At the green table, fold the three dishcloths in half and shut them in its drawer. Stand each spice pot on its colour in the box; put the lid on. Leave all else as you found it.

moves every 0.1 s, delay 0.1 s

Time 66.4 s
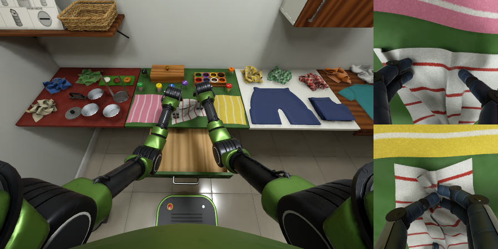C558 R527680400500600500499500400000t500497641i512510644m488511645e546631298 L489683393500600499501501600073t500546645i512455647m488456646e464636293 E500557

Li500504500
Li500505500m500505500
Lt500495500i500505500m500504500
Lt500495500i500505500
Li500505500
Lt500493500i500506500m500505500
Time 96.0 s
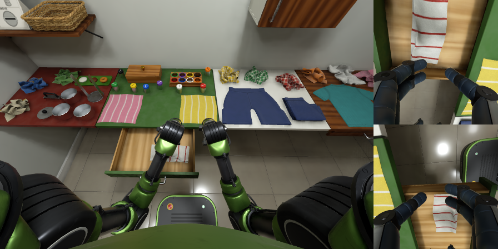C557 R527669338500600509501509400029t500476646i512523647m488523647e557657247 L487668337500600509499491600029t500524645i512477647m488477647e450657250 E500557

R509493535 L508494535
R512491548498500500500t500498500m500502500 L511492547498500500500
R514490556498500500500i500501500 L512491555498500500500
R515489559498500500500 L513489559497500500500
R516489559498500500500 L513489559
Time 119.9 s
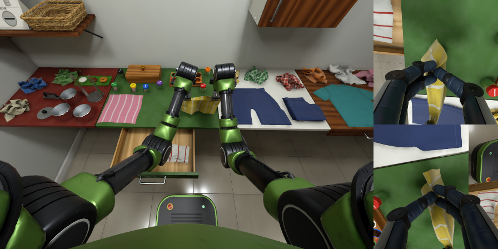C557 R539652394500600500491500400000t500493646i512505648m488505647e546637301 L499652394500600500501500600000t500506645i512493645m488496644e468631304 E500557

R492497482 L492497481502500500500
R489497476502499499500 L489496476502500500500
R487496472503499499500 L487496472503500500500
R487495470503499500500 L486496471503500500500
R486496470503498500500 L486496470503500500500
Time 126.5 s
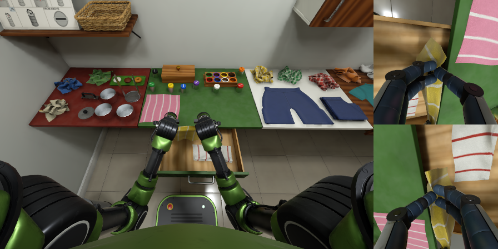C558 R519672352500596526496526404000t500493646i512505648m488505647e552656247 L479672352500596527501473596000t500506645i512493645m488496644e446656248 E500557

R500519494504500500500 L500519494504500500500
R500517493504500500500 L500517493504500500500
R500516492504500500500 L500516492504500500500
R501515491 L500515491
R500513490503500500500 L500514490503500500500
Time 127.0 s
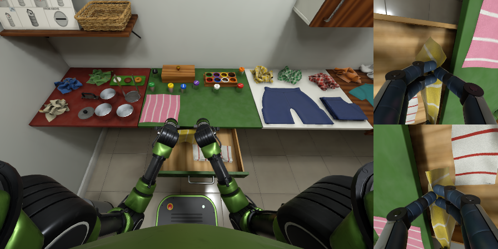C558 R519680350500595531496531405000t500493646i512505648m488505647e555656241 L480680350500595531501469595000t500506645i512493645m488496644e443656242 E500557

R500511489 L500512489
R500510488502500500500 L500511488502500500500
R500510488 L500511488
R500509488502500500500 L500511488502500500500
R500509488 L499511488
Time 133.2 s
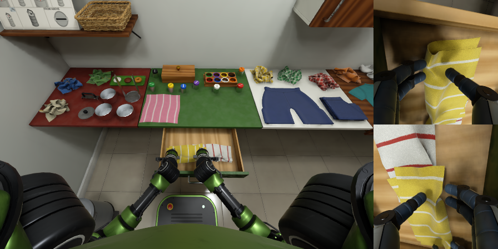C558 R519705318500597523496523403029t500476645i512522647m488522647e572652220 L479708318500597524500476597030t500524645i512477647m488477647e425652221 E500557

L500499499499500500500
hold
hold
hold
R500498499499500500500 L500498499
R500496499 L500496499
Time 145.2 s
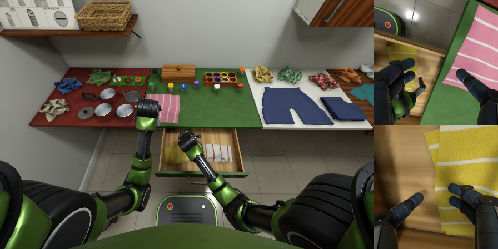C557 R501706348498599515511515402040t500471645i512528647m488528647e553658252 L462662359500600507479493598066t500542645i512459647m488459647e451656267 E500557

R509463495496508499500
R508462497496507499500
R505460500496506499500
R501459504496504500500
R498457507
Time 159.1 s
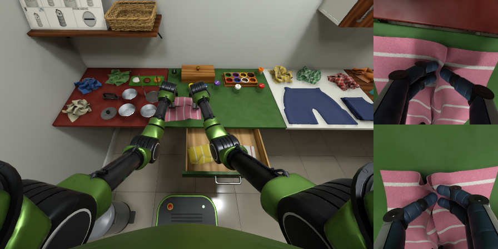C558 R510687404500600500500500400000t500494641i512510645m488510645e534632304 L471687405499600499499501600003t500515643i512496645m488495645e454633304 E500557

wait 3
L500503499499500500500
L500502499498500500500
L500500499497500500500
L500498499496500500500
L500496499495500500500
L500495500495500500500
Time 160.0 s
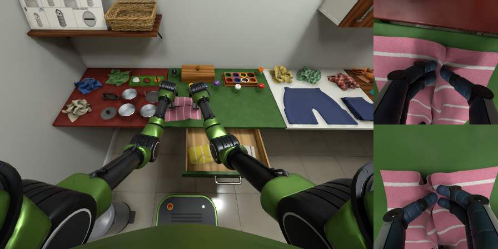C558 R510687404500600500500500400000t500494641i512510645m488510645e534632304 L471687405500600497499503600005t500516644i512494646m488494646e454632305 E500557

L500495500496500500500
L500495500
L500497499498500500500
hold
hold
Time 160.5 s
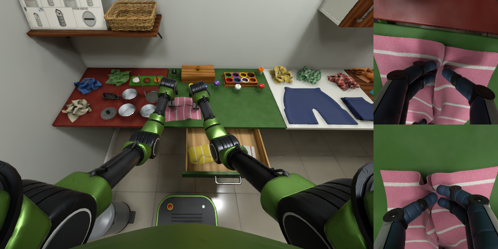C557 R514686405500600500500500400000t500494641i512510645m488510645e537632304 L475685406499600492499508600009t500519645i512493646m488493647e458629308 E500557

hold
Li500490500m500491500
Li500492499m500492499
Li500491499m500492499
Li500489500m500490500
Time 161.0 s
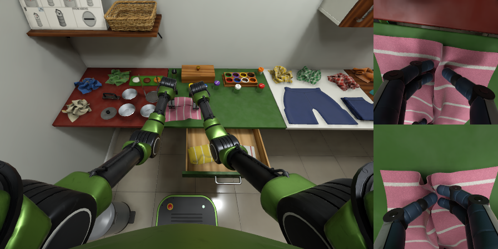C557 R514686405500600500500500400000t500494641i512510645m488510645e537632304 L475685406500600491499509600013t500519645i512489646m488489647e458629309 E500557

Li500488501m500488501
Li500487501m500488501
Lm500490500
hold
hold
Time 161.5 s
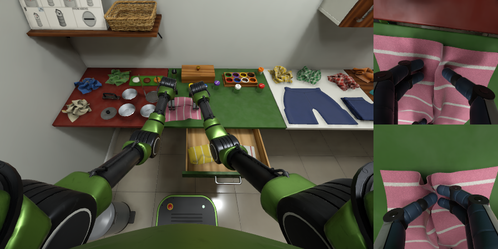C558 R510687404500600500500500400000t500494641i512510645m488510645e534633303 L471685405500600491499509600029t500519645i512472646m488473647e454629308 E500557

hold
Li500499500
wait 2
L500500499501500500500
hold
L500501499502500500500
L500502499503500500500
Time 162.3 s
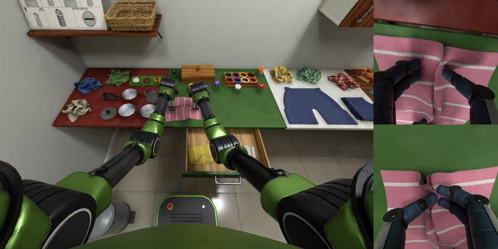C558 R510687404500600500500500400000t500494641i512510645m488510645e534633303 L471685405500600492499508600032t500519645i512469646m488469646e454630307 E500557

L500503499504500500500
L500504498504500500500
L500504498504500500500
L500503499504500500500
L500503499504500500500
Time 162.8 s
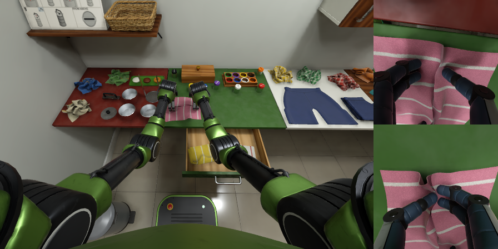C558 R510687404500600500500500400000t500494641i512510645m488510645e534633303 L471687405500600497499503600032t500519645i512469646m488469646e454632305 E500557

hold
Lt500501501
L500502499501500500500
hold
Lt500502500
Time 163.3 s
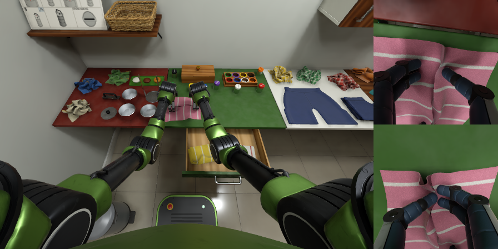C558 R510687404500600500500500400000t500494641i512510645m488510645e534633303 L471687405500600500499500600032t500518646i512469646m488469646e453634303 E500557

hold
Lt500503500
Lt500501500i500510500m500510500
Lt500499500i500510501m500510501
Lt500498500i500510501m500510501
Li500512500m500511500
Li500512499
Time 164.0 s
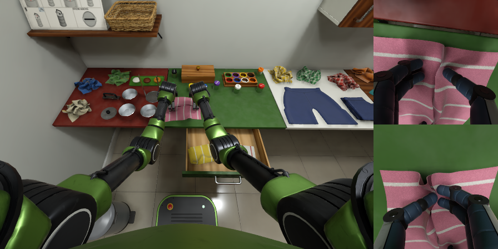C558 R510687404500600500500500400000t500494641i512510645m488510645e534632304 L471687405500600500499500600028t500519645i512472648m488476647e453634303 E500557

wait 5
L500503501
hold
L500502501
hold
hold
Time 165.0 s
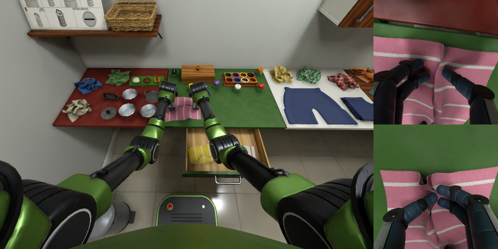C558 R510687405500600500500500400000t500494641i512510645m488510645e534632304 L471687405499600499498501600023t500519645i512473648m488484647e453634304 E500557

hold
hold
Li500516496
hold
Li500515496
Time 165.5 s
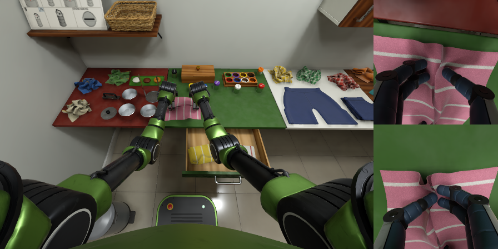C558 R510687404500600500500500400000t500494641i512510645m488510645e534632304 L471687405500600500498500600019t500519645i512481647m488484647e453634303 E500557

Li500511496
hold
hold
hold
hold
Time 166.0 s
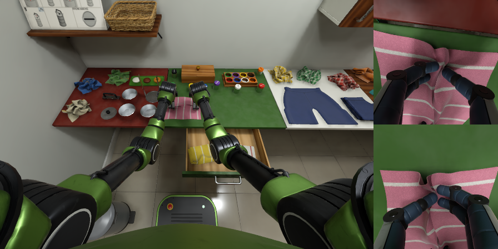C558 R510687404500600500500500400000t500494641i512510645m488510645e534632303 L471687405500600500499500600010t500519645i512497642m488485646e453634303 E500557

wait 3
L500502499
hold
hold
Li500503498m500509499
L500502500t500486498m500515494
Lt500486499m500515494
Lm500510495
hold
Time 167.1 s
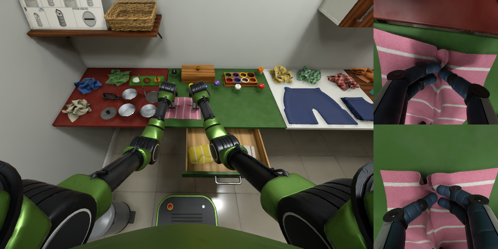C558 R510687404500600500500500400000t500494641i512510644m488510645e534632303 L471687406500600501499499600000t500512646i512498641m488496643e453634303 E500557

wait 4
R500503498 L500502497
R500502498 L500501497
R500500499 L500499497
R500498499 L500497497
R500496499 L500495498
R500494499 L500493499
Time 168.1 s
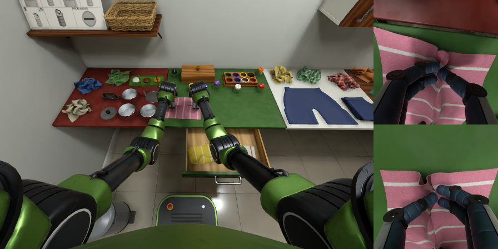C557 R514686405500600499500499400000t500494641i512510645m488510645e537632304 L475686406500600500499500600000t500511647i512497642m488496643e457633303 E500557

R500492499i500487494 L500491499
R501491499 L500491499
R501491498 L500491498
R500491499501500500500m500483492 L500492498
R500492499 L500492498
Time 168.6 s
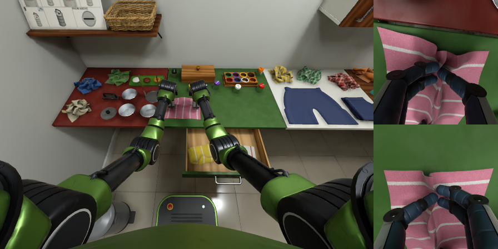C557 R514683405500600499500499400000t500494641i512510644m488509646e537632304 L475683406500600500499500600000t500511647i512497642m488496642e457633303 E500557

R500492499 L500493499
R500493499 L500493499
R500494499 L500494499
hold
Rt500514493i500487494m500487494
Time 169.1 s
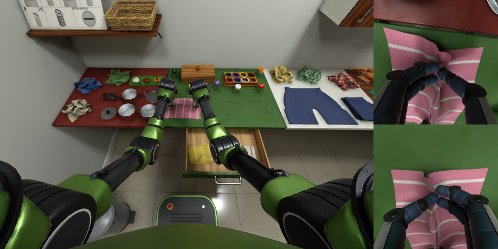C557 R514681405500600500500500400000t500497640i512509644m488505644e537632304 L475681405500600500499500600000t500511647i512497642m488496642e457633303 E500557

R501498499i500486494
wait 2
Rm500488494
hold
R500497499i500485493 L500497499
R500495498t500514493 L500494498
R500491498 L500490498
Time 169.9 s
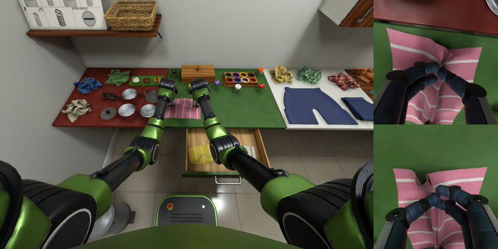C557 R514680405500600500500500400000t500498640i512510645m488502644e537632304 L475680405500600500499500600000t500511647i512497642m488496642e457633303 E500557

R500488498 L499487497
R500485498t500514492i500484493 L499485497
R500484498 L500485497
R500484498 L500484497
R501484498m500487494 L500484498
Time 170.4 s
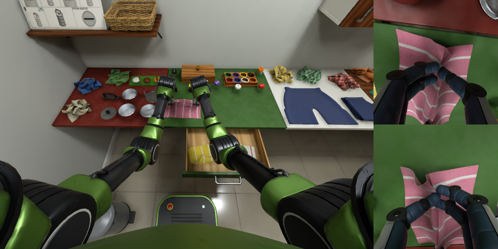C557 R514675404500600500500500400000t500498641i512510645m488502644e537632304 L475675405500600500499500600000t500511647i512497642m488496642e457633303 E500557

R501484498 L500484498
R501484498 L500484498
R500483498m500487493 L500484497
R500483498 L500484497
R500484497 L500484496
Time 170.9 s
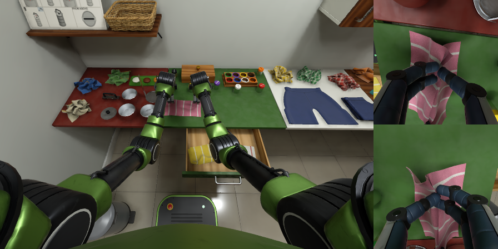C557 R514669404500600500500500400000t500498641i512510645m488502644e537631304 L475669404500600500499500600000t500511647i512497642m488496642e457633304 E500557

R500484496 L500484496
R500485494 L500485494
R501486493 L500486493
R501487491 L500487491
R501488490 L501487490
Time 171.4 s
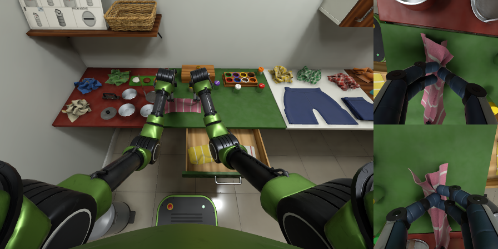C557 R514664402500600500500500400000t500498641i512510645m488502644e537631304 L475664402500600500499500600000t500511647i512497642m488496642e457633304 E500557

R501488489 L501488489
R501488488 L501488488
R501488488 L500488488
R501488488 L500488488
R501488489 L500488489
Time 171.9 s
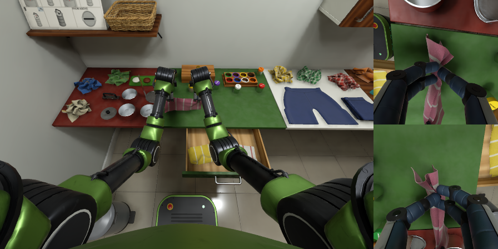C557 R514660399500600500500500400000t500498641i512510645m488502644e537633303 L475660399500600500499500600000t500511647i512497642m488496642e457634302 E500557

R502488489 L501488489
R502488489 L501488489
R502489489 L501488489
R501490490 L501490490
R501492492 L500492491
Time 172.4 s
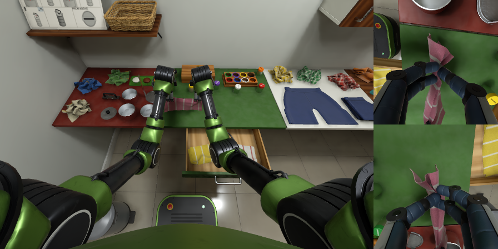C557 R515655395500600500500500400000t500498641i512510645m488502644e537634301 L475655395500600500499500600000t500511647i512497642m488496642e458635300 E500557

R500494494 L500495494
hold
R500498498
hold
hold
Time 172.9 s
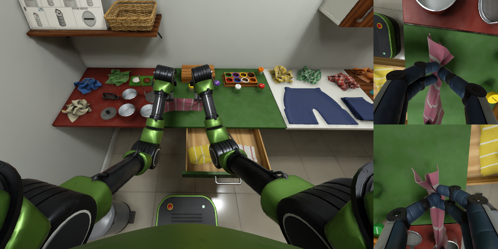C557 R515654393500600500500500400000t500498641i512510645m488502644e537635300 L475654393500600500499500600000t500511647i512497642m488496642e458636300 E500557

hold
hold
hold
R501499494501500500500 L501498494
R502498488 L502498488501500500500
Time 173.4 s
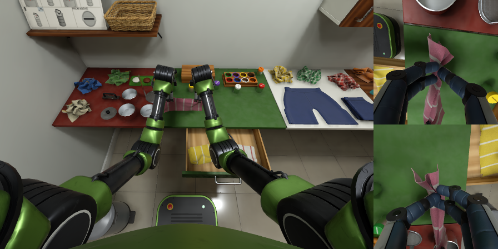C557 R515654393500600500500500400000t500498641i512510645m488502644e537635300 L475654393500600500499500600000t500511647i512497642m488496642e458636300 E500557

R504498479502500500500 L503498479502500500500
R505498472503500500500 L505497472503500500500
R506498467504500500500 L505497467504500500500
R506498465504500500500 L506497465504501500500
R506497464504500500500 L506498465504501500500
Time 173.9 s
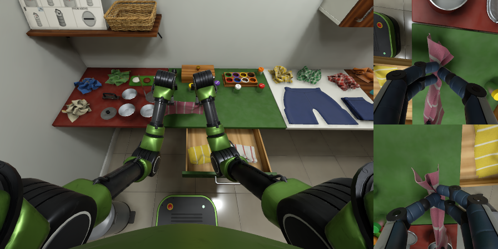C557 R516653385500600504500504400000t500498641i512510645m488502644e539639294 L477653385500600504499496600000t500511647i512497642m488496642e458640294 E500557

R506498464503500500500 L506498465503501500500
R506498465503500500500 L506498465503501500500
R506499465503500500500 L505499465503500500500
R506500465503500500500 L505500464503500500500
R506501465503500500500 L505501464503500500500
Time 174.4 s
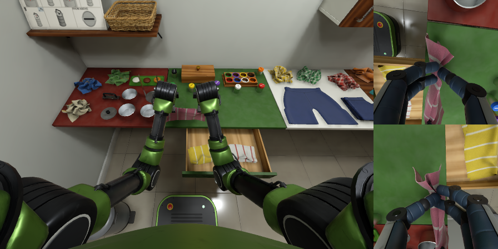C557 R518652372500600509500509400000t500498641i512510645m488502644e541646282 L479652372500600509500491600000t500511647i512497642m488496642e457646283 E500557

R506502465503500500500 L505502465503500500500
R506502465503500500500 L505502465503500500500
R505503465503500500500 L505503465503500500500
R505503465503500499500 L505503465504500500500
R505503465503500499500 L505503465
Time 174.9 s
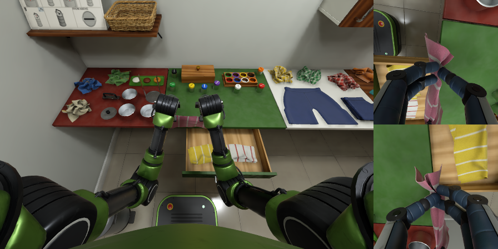C557 R521653359499599513500513401000t500498641i512510645m488502644e545652270 L481653359500599513500487599000t500511647i512497642m488496642e455651271 E500557

R505503466503500500500 L504503466503500500500
R504502470503500500500 L504502470503500500500
R504502476 L503502476
R503501484 L502501485
L501500492
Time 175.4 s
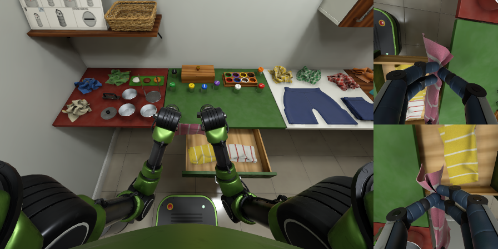C558 R519655346500599517500517401000t500498641i512510645m488502644e545655257 L479655346500598517500483598000t500511647i512497642m488496642e448655258 E500557

hold
hold
hold
hold
R500499499
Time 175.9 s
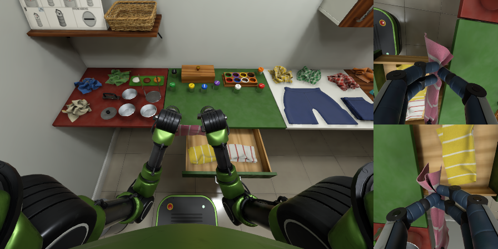C557 R523655346500599517500517401000t500498641i512510645m488502644e549655256 L483655346500598517500483598000t500511647i512497642m488496642e451654258 E500557

L500500498
hold
hold
hold
hold
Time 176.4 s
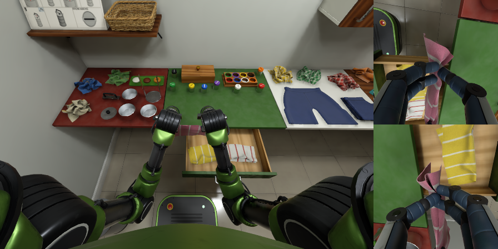C558 R519655345500599517500517401000t500498641i512510645m488502644e546656255 L480655345500598517500483598000t500511647i512497642m488496642e448655257 E500557

B500494500
B500483500
B500470500
B500459500
B499450500
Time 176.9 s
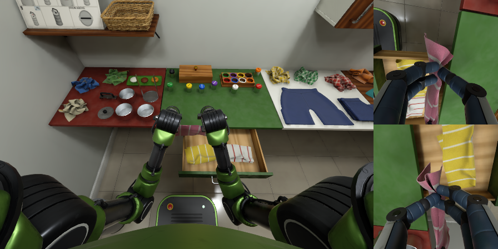C557 R524656351500599517500517401000t500498641i512510645m488502644e550656261 L485656351500598517500483598000t500511647i512497642m488496642e452656262 E500557

B499442500
B499436500
B500433500
B499432501
B499433500
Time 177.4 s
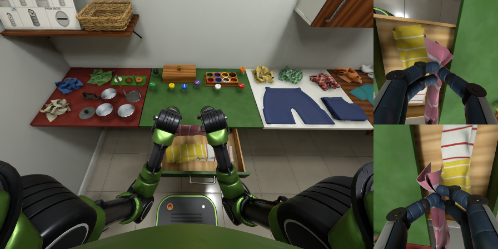C558 R526655345500599517500517401000t500498641i512510645m488502644e549656255 L487655345500598517500483598000t500511647i512497642m488496642e451655257 E500557

B499437500
B500443500
B500452500
B500461500
B500472500
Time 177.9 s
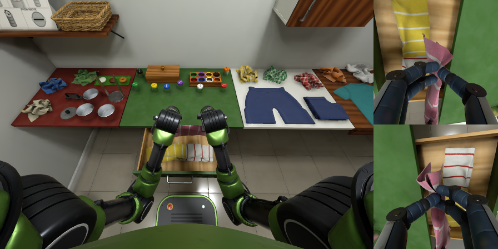C557 R522655347499599517500517401000t500498641i512510645m488502644e546655257 L483655347500598517500483598000t500511647i512497642m488496642e448655259 E500557

B500484500
hold
hold
hold
hold
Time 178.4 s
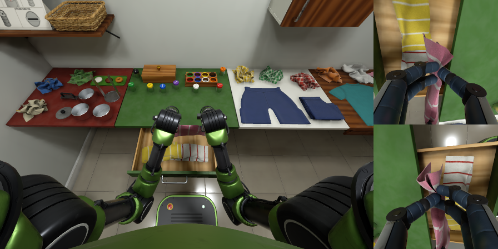C558 R523657345500599517500517401000t500498641i512510645m488502644e550657255 L483657345500598517500483598000t500511647i512497642m488496642e452656256 E500557

hold
hold
hold
hold
hold
